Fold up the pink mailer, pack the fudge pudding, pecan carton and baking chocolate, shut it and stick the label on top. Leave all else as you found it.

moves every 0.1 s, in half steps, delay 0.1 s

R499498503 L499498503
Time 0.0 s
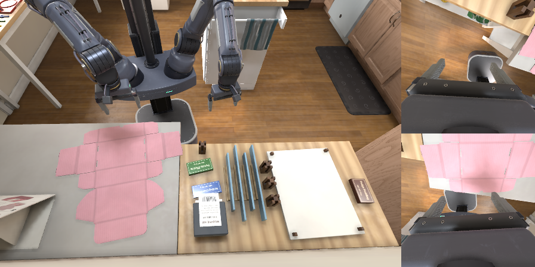C559 R427654369500600500404500472110e375575424 L528676392500600500404500472110e518579460

B499496499
B495485496
L496498500 B490470491
B486458487
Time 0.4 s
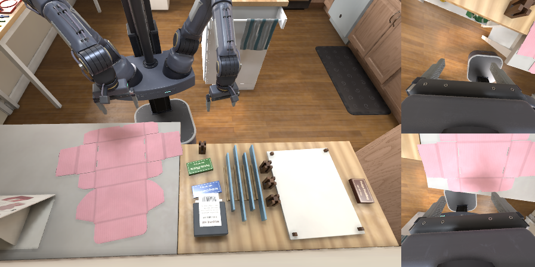C559 R423654369499600500404500473110e372575425 L524677391499600500404499473110e515579459

R491500500 B483450485
B482447485
B482448485
B485456487
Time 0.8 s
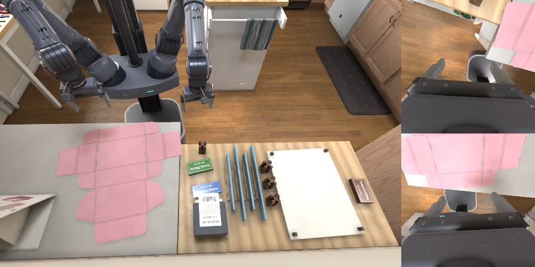C559 R393654371500600500403500478110e348575429 L495676388500600500403500478110e493579457

B488466490
B493478493
B498490497
B501489497
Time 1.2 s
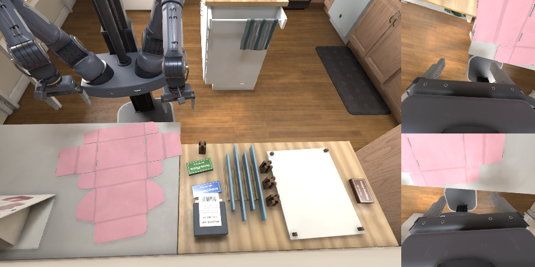C559 R376654373500600500402500480110e330576432 L478676387500600500402500480110e476579456

B502481495
B502478494
B501487496
hold
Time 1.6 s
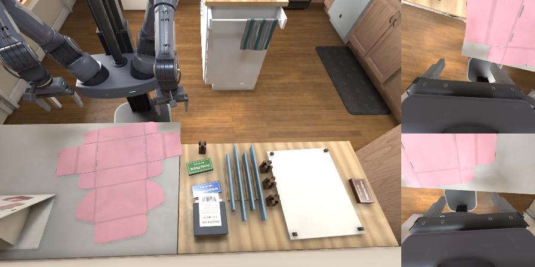C559 R367654371500600500402501482110e322575431 L469676384500600500402500482110e467579452

hold
hold
hold
hold
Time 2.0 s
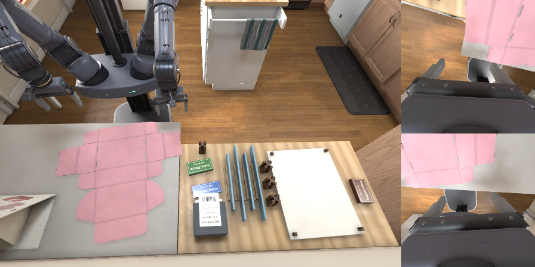C559 R369654371500600500402500482110e322575431 L471676384500600500402500482110e468579453

hold
hold
R502514486 L484502499500488500490
R503530467 L467506497498472501500
R506548445 L447512493498458501500
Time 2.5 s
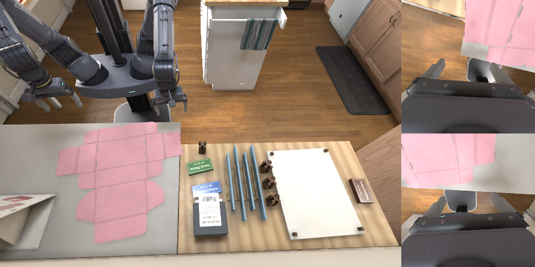C559 R369655370500600500402500482110e323576430 L470676384500600500402500478110e468579452

R508560428 L434516494498446501500
R507566422 L427516493498440501500
R508566424 L427516493498440501500
R508566424497498499500 L427516493498440501500
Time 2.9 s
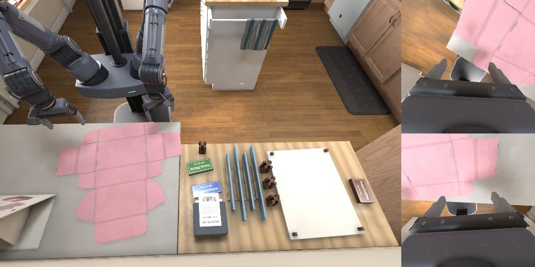C559 R370669353500600501402500482110e331583412 L454680382500600499421499439100e461579448

R510566423 L428516492498440501500
R508566424 L428516492496440502500
R509562426500498500500 L427516493496440502500
R507544443 L427516493498440501500
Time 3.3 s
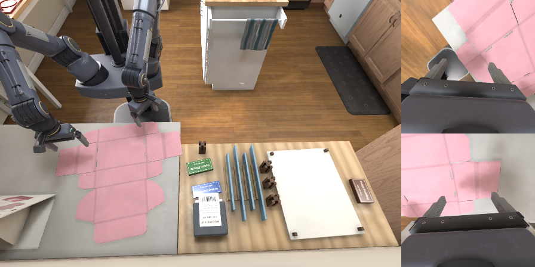C559 R372682338500600500402500481110e337592401 L441684380500600497450497413100e455578444

R506524463 L428516492498440501500
R502508483 L428516492496440502500
R500500496 L431514493496442502500
L446510496498454501500
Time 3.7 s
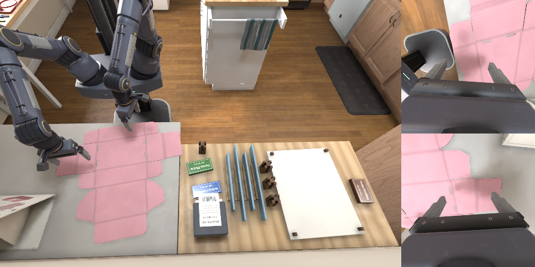C559 R373689329500600501402500480110e340600393 L425687378501600496493496400100e444579438

L465508498498470501500
L481504498499484503500
L491500500499492503500
L496500502500496500500
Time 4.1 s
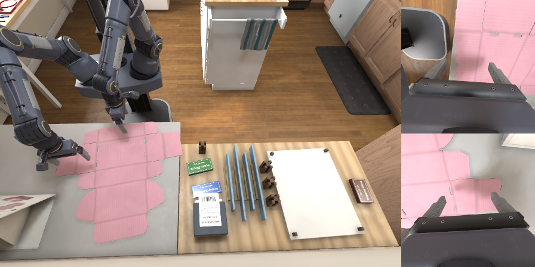C559 R373689329500600500402500480110e340600393 L416689377501600495519495402100e436580436

hold
hold
hold
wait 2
R500498504 L502498504
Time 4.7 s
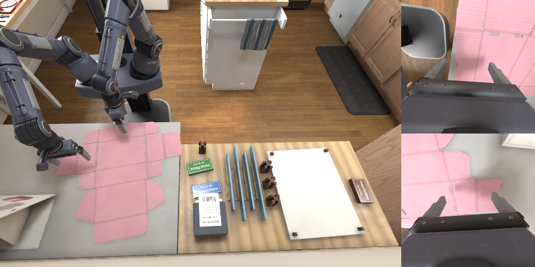C559 R373689329500600500402500480110e340600393 L416690377501600495520495402100e436580436

hold
hold
R501498502 L499498503
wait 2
R501508502e499512498 L501510502e501512497
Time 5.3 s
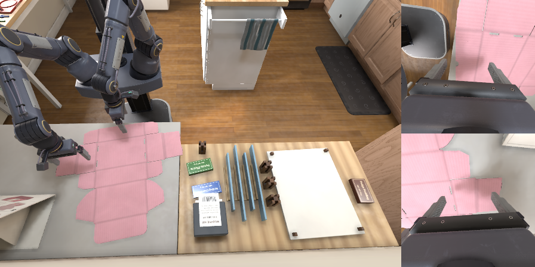C559 R373689329500600500402500480110e340599393 L416689378501600495520495402100e436580436

R501526502e499530498 L501526502e503528496
R499540503e501542497 L501540502e501542497
R499544503e501544497 L500544500e498544496
R501542502e501544497 L499544503e498542496
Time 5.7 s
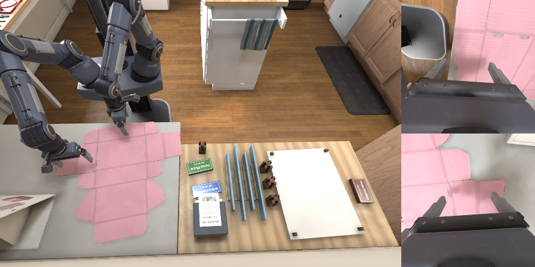C559 R373696329500600500402500480110e340605393 L416696378501600495520495402100e436585436

R501536502e502542499 L499536503e502540499
R499520503e501530502 L501520502e504528503
hold
hold
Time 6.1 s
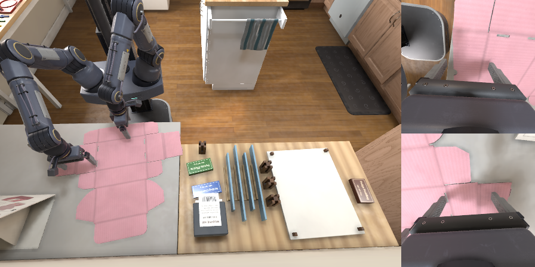C559 R373702329500600500402500480110e340612393 L416703378501600495520495402100e436593436

hold
hold
R500500500
R500506500
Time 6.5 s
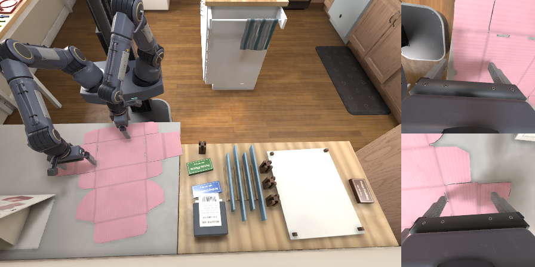C559 R373702329500600500402500480110e340612393 L416703378501600495520495402100e436593436

R501512502
R501520502
R500524500
R500522500
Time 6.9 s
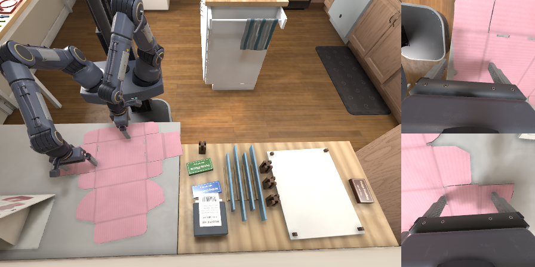C559 R373706329500600500402500480110e340614392 L416703378501600495520495402100e436593436

R500516500498502501500
R501514502
L500500500
hold
hold
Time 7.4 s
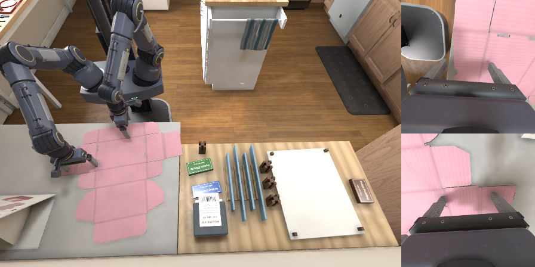C559 R373707329500600499402500480110e340614392 L416703378501600495520495402100e436593436

L501506497
L504514494
L504518491
L503516492498500501500
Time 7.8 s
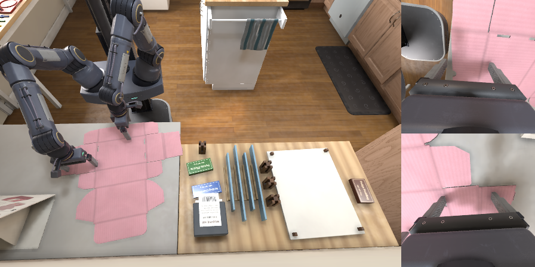C559 R373707329500600500402500480110e340614392 L416705377501600495520495402100e436594435

L502510490
L503504489
L503500487
L503502489500500500497
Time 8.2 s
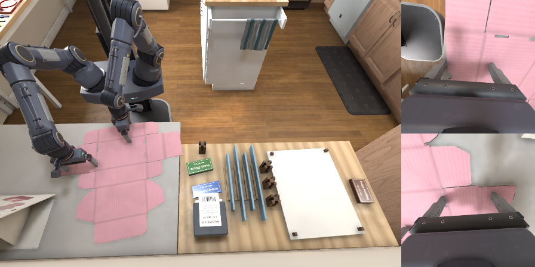C559 R373707329500600499402500481110e341614392 L417707374501600495520495402100e435595432

L502504490500500500500
R499514503 L501510493501498502500
L500514496500498500496
L500518496500498500500
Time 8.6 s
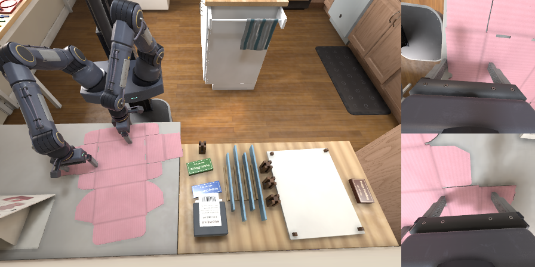C559 R373707328500600499402500481110e341615391 L417707374500600497519497402098e436596430

hold
L500518496503498501500
L500516496505498502500
L500512496513498504500
L500508496523498506500
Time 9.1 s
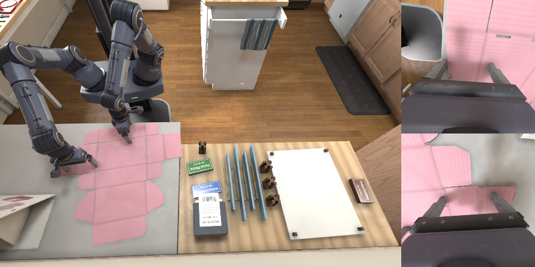C559 R373707328500600499402500481110e341615391 L417707374501600498519498402097e436597430

L500504496529498508500
L501502493533498508500
L501502493538498508500
L499502494538498508497
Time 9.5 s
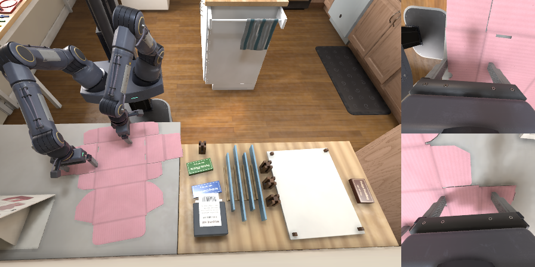C559 R373707328500600499402500481110e341615391 L417705373497599515519515403097e437601424

L500502496534498509496
L499506498529500508500
L499508498522500504513
L498506505
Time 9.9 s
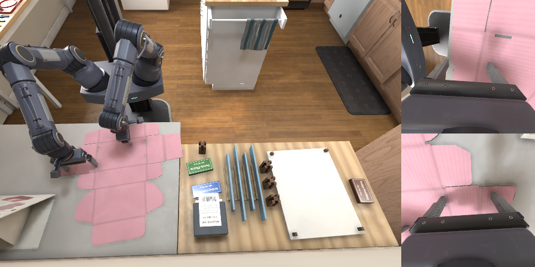C559 R373707329500600499402500481110e341615392 L417702372493593537518538409091e438609415

L497504508
L497502511
L500504504
L498508505496500500500
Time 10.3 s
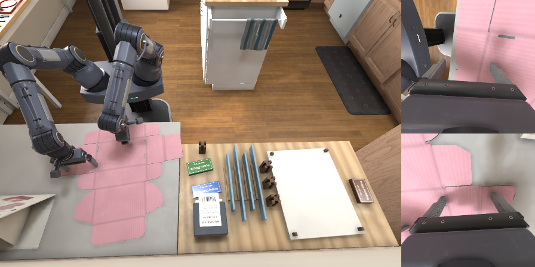C559 R373707328500600499402500481110e341615391 L417701373493592540518540410106e438609415

L498512505486500498500
L498516505472500494500
L498520505462500492500
L498520505458500492500
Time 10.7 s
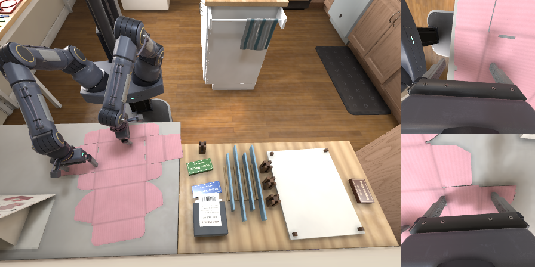C559 R373707328500600499402500481110e341615392 L417702373494596529519529406106e438604420

L498516505460500492500
L500510504470500493500
L499504503480500497500
L499502503487500497500
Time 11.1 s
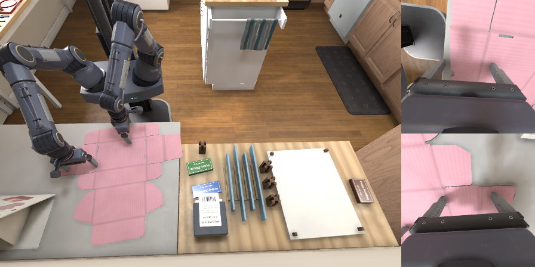C559 R373707328500600499402500481110e341615392 L417706374500600501520501402107e436596430

hold
L501500502497500499500
hold
hold
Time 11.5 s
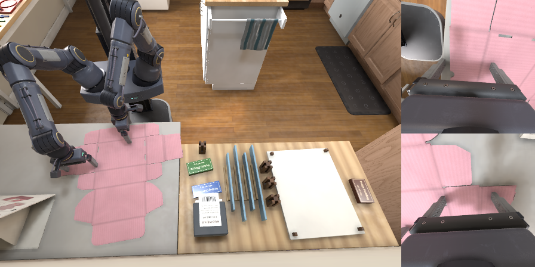C559 R373707328500600499402500481110e341614392 L417706374501600495520495402107e435595432

hold
L500500500500502500497
L502500499500504500496
L504500500
L506500499500502500497
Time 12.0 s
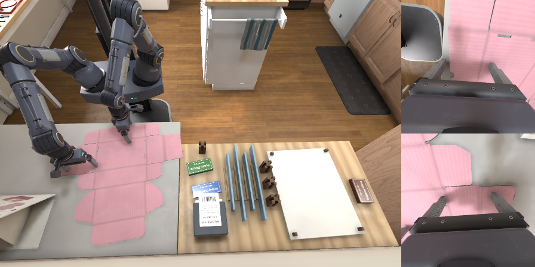C559 R373707328500600499402500481110e341614392 L417707374501600495518494402103e435595432

L504500495
L502500490
L501502488
L503502489500500500497
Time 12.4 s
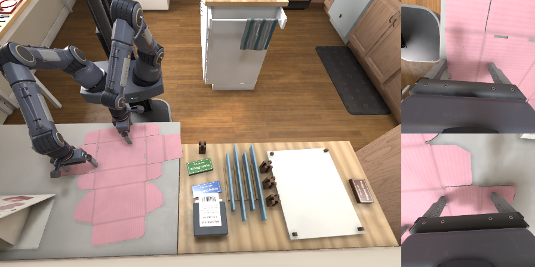C559 R373707328500600499402500481110e341614392 L418707373501600495518495402101e436596431

L502506490500500500500
L501510493501500502497
L499514494501500502500
L499516494501498502497
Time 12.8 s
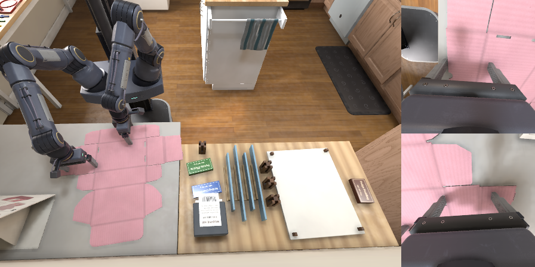C559 R373707328500600499402500482110e341615392 L418707372500600497517497401096e436597429

L499518494
L500518496503498501500
L500516496507498501500
L500512496513498503500
